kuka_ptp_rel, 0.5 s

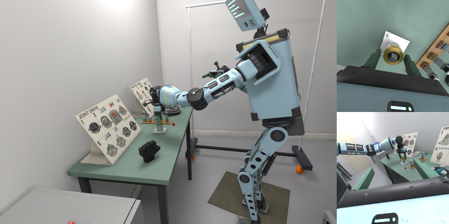R joints 25 24 -2 124 -83 69 -40, 405 -116 1096, 23 97 -7, 97 -23 -7, 110. L joints 67 31 -41 60 49 -95 -137, 583 355 868, 0 1 -100, 48 -88 -1, 64. Torso joints 487. Base. Camera -137 1327 1354, 52 -79 -33, -85 -53 -7

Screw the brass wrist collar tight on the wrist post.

L: PTP_REL {A1 -2.70, A2 -3.58, A3 9.05, A4 -0.31, A5 -7.93, A6 -3.20, A7 53.53}
